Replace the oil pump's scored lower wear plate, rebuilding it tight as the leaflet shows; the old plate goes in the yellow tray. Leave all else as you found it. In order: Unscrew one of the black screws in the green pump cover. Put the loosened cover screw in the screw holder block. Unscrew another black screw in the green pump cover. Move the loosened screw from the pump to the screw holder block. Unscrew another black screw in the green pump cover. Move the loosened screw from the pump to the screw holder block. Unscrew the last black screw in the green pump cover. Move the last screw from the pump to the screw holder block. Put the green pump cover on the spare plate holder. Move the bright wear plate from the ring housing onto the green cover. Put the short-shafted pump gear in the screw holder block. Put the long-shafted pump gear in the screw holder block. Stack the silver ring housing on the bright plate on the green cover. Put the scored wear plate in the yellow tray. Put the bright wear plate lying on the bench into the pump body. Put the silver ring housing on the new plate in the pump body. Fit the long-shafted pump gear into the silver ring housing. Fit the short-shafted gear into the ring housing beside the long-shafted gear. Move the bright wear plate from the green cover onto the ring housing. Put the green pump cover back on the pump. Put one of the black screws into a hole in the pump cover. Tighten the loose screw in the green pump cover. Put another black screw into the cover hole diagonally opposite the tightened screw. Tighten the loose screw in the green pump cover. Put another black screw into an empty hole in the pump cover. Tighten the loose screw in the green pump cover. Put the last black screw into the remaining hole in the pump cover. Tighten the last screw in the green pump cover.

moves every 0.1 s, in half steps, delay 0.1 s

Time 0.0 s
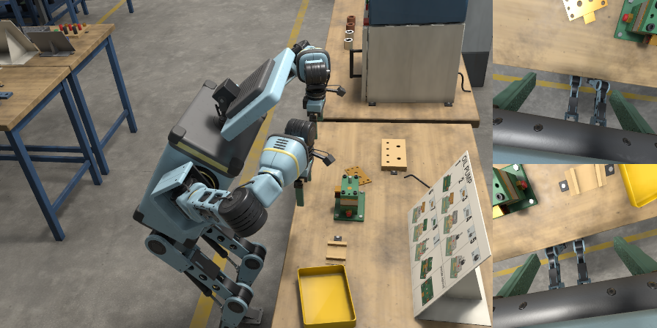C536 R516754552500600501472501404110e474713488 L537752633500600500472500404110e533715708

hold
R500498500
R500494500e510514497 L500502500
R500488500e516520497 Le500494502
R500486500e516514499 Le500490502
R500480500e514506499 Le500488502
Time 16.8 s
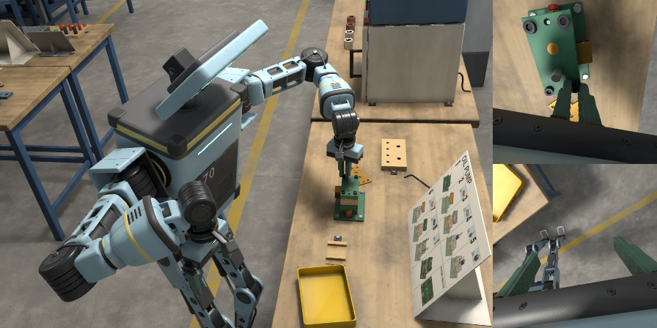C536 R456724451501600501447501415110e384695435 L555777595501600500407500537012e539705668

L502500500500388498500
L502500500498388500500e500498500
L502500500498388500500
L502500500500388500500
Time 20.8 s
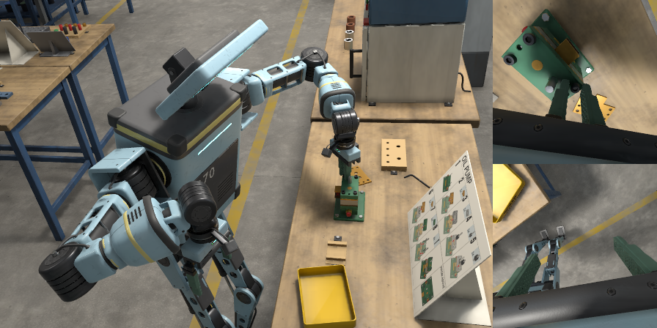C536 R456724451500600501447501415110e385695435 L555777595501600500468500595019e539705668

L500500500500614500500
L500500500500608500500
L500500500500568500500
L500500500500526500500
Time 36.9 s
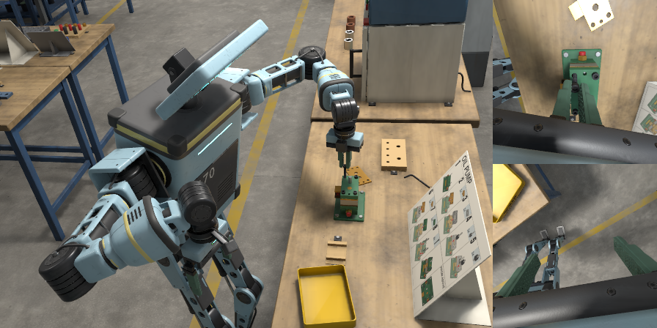C536 R456724450500600501447501415110e385696435 L555763595501600500589499455012e537703671

L546474557500526502500
L561502576500540500500
L565518584500548500500
L567518586500552500500
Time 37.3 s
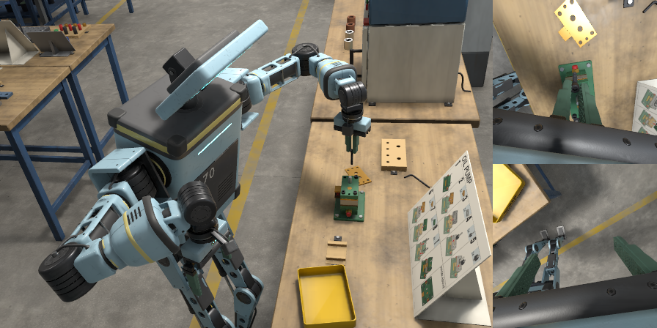C536 R456724451500600501447501415110e385696435 L566760609501600500577499436012e530704679

L567518584500552500500
L567520584500552498500
L567520584502554498500
L565518584502554498500
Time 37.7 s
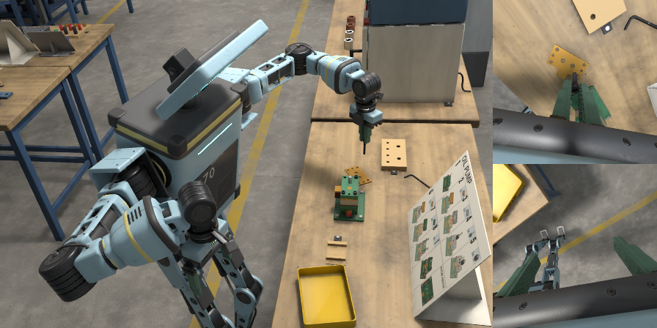C536 R456724451500600501447501415110e385696435 L579763626500600500551500414012e526705683

L565518584500554498500
L567520584500552498500e506496496
L567520584500552498500e515494487
L567518582500552498500
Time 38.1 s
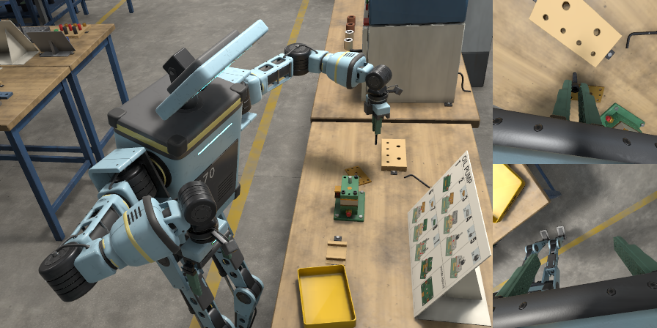C536 R456724451500600501447501415110e385696435 L593768645500600500513500401012e526706683

L561522576502544500500
L554524565502532498500
L539528544502518498500
L521530523500508498500
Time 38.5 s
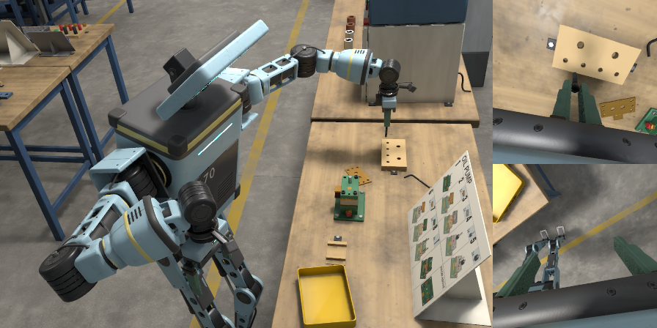C536 R456724451500600501447501415110e385696434 L605773662500600500481500402012e531706678

L508520507
hold
hold
hold
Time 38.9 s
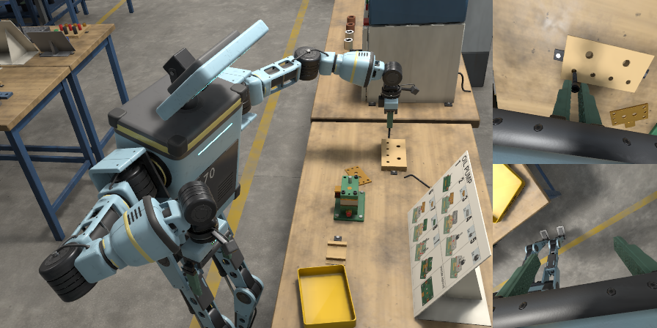C536 R456724451500600501447501415110e385696434 L608777666500600500477500403012e533707676

hold
L498500502
L494500502
L494506502
L498512500
L500520500
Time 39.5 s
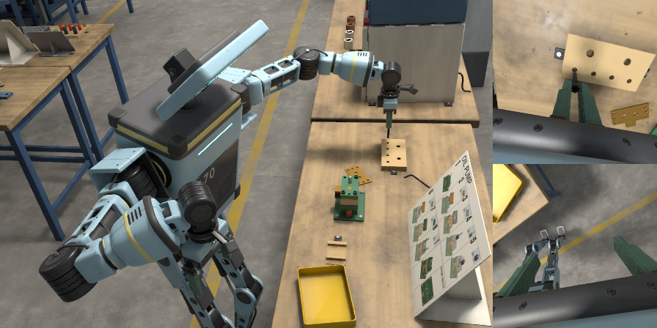C536 R456724451500600501447501415110e385696434 L607778666500600500477500403012e532708676

L500528498
L500532500
L500532502
L500528500
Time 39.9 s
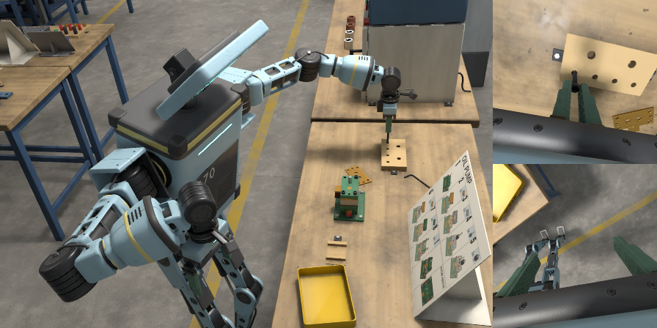C536 R456724451500600501447501415110e385696434 L607783666500600500477500403012e533709675

L500522500
L500512500
hold
hold
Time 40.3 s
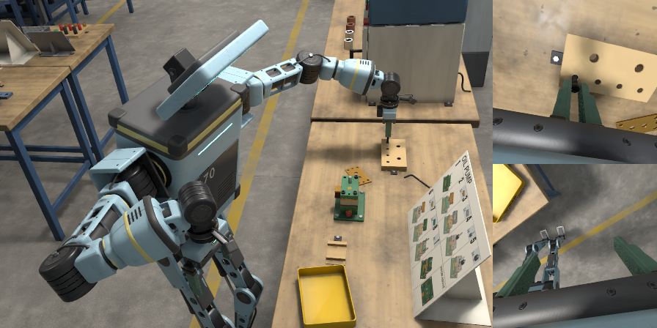C536 R456724451500600501447501415110e385696434 L607787666500600500477500403012e534710675

L500500500500500500510
L500496498
L498478494
L493460486500506500500
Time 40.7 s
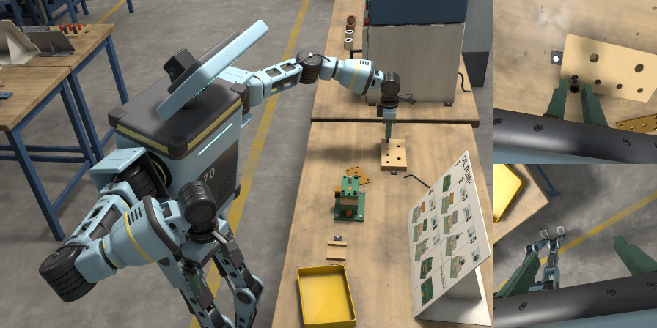C536 R456724451500600501447501415110e385696434 L607787666500600500477500403022e533710675

L478456461500526500500
L464464434500550500500
L461476424500574500500
L462486428500588500500
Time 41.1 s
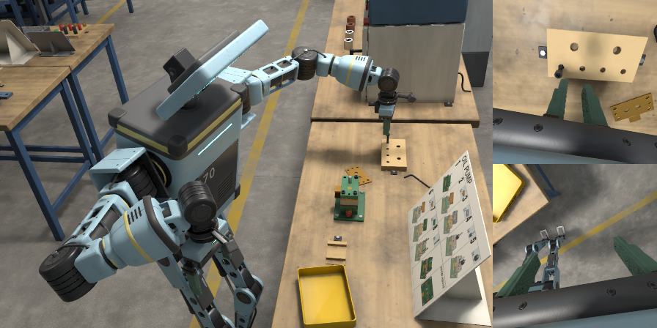C536 R456724451500600501447501415110e385696434 L603779657501600500458500409022e530708679

L464488432500594500500e498490502
L466488434500594500500
L466488432500594500500
L464492434502594502500
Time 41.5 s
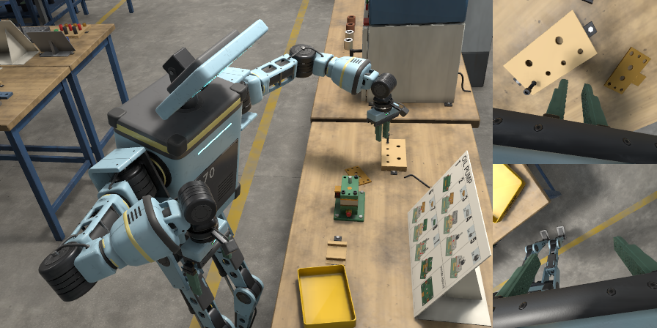C536 R456724451500600501447501415110e384695435 L594775640501600500406501465022e530706679

L466488434500594500500
L464488434500594500500
L464488434500594500500
L466488432500594500500e517492481
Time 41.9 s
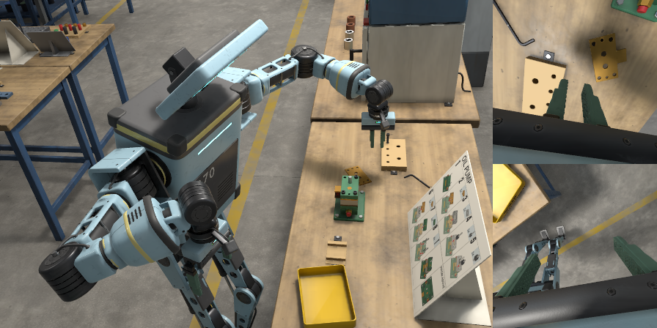C536 R456724451500600501447501415110e385695435 L588773627500600500404500527022e531706678

L466490434500594500500e519490477
L466488434500594500500e519492477
L466486434500594500500
L464490434500594502500
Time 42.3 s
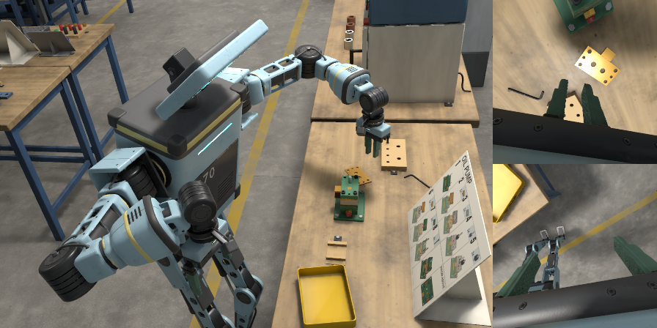C536 R456724450501600501447501415110e385695435 L580770612501600500446500584022e535705673

L466488434498594500500
L466490434498594500500
L466488434500594500500e524490458
L464488432500596500500e523486456
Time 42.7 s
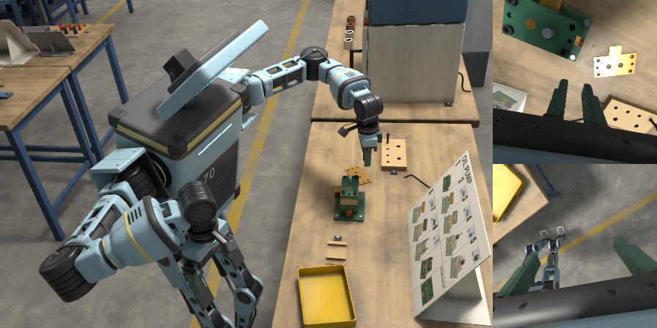C536 R456724451500600501447501415110e385696434 L573768597500600500515500599022e540704666

L464492432500594500500e523490452
L464502432500590500500e525498448
L466512432500576500500
L468526438500556500500
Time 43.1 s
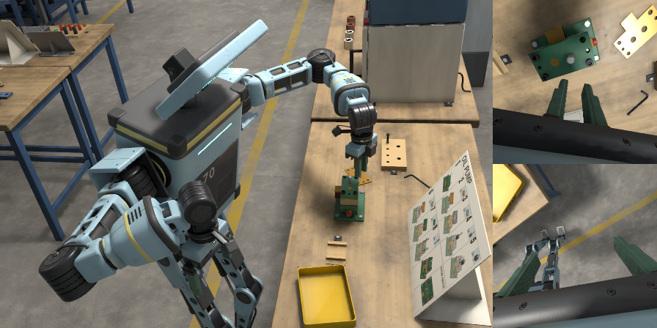C536 R456725451500600501447501415110e385696434 L564767580500600500581499559022e547703652

L479530455498532500500
L489534479500514502500
L496522494
hold
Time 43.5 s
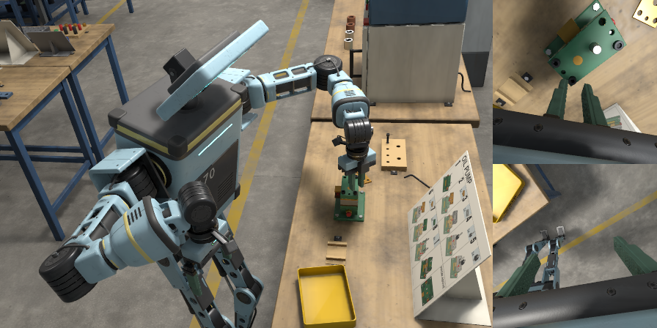C536 R456724450500600501447501415110e385696434 L560773572500600501591500540022e549705647

hold
hold
L498508500498500498497
L496516500498500498497
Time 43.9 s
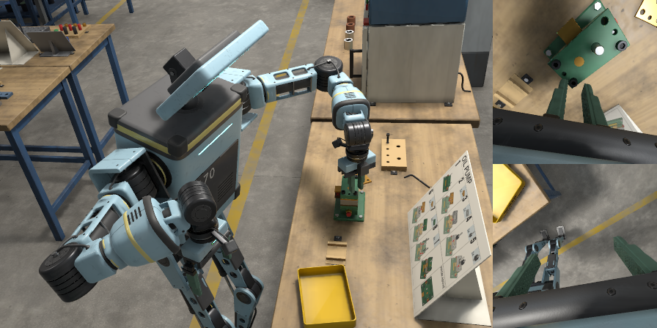C536 R456724451500600501447501415110e385696434 L560774572500600500591500540021e549705647

L498518500
L500514500
L500508500
hold
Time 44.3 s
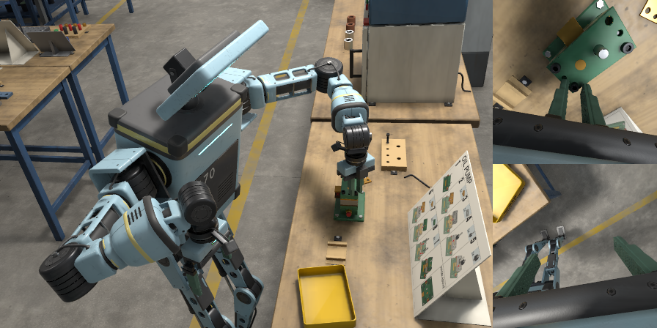C536 R456724451500600501447501415110e385696434 L560778572501600500591500540019e549707647

hold
L500500500500488500481
L500500500500470500500
L502500500500436500500e500496498
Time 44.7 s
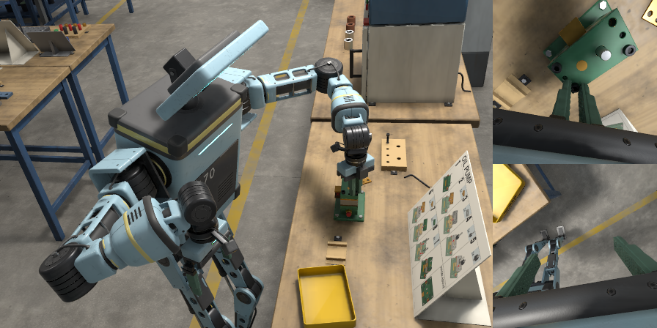C536 R456724451500600501447501415110e385696434 L559778572500600500589500546012e549707647

L500500500500404500500
L500500500500390500500
L500500500498388500500
L500500500498388500500e500498502
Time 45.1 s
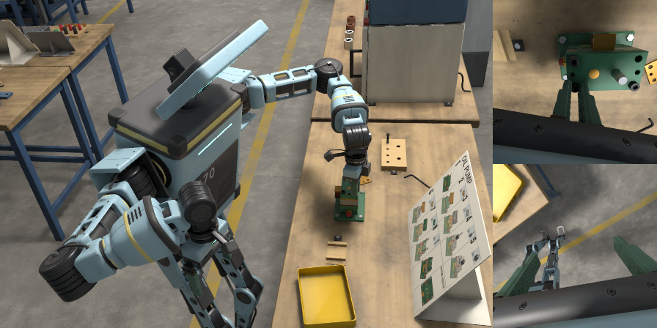C536 R456724451500600501447501415110e385696434 L560778572501600499526500596012e549708647

L500500500500388500500
L500500500500388502500
L500500500500388502500
L500500500500388500500e500500500
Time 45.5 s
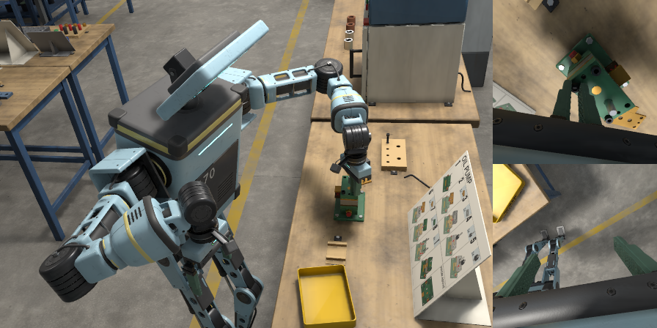C536 R456724451500600501447501415110e385696434 L560777572501600500445501583012e549708647

L500500498500388500500
L500500498498388500500
L500500498498388500500e498502502
L500500498498388502500
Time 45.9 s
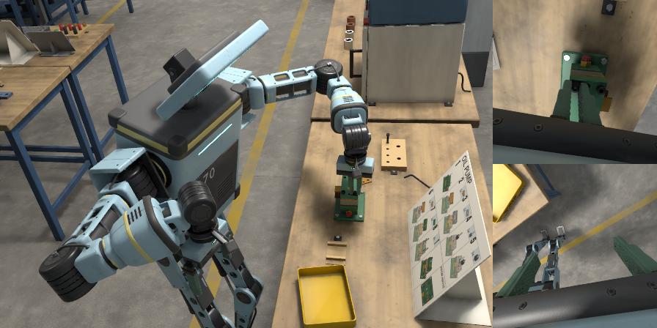C536 R456724451500600501447501415110e385696434 L559777572501600500403501524012e549709647

L500500498498386502500
L502500498498386502500e500500500
L502500498498388502500
L502500498500388500500
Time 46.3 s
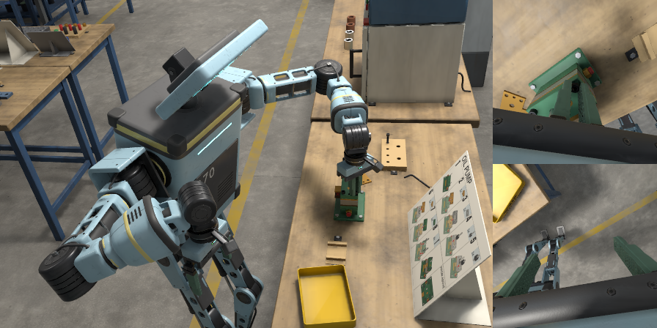C536 R456724451500600501447501415110e385695435 L559777572501600499425500434012e548709647

L502500498500388500500
L502500498498388500500e500500502
L502500498498388500500
L502500498498386500500
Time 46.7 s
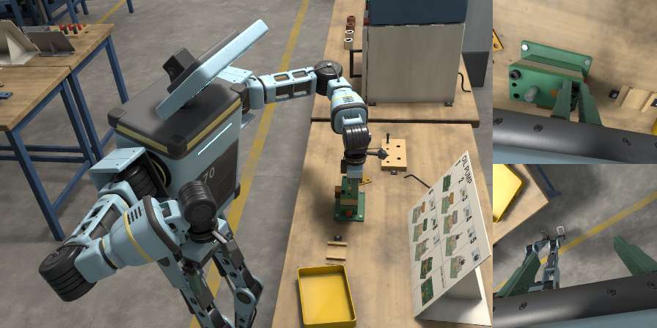C536 R456724451500600501447501415110e385696435 L559777572501600500489500401012e548710647

L502500500498386500500
L502500500498388500500e498500502
L502500500498388500500
L502500500500390500500
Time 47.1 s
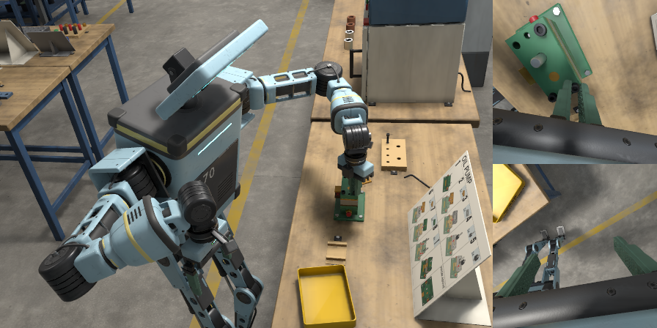C536 R456724451501600501447501415110e384695435 L559777572501600499576499435012e548710648

L502500500500426500500
L502500500500472500500
L502500500500494500500
hold
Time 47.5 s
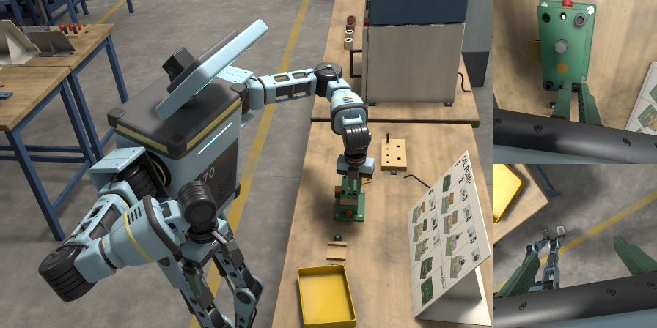C536 R456724451500600501447501415110e384695435 L559777572501600500593499463012e548711648

L502500500500502500510
L502500500500510500507
L500500500500524500500
L498500500500556500500e502492500
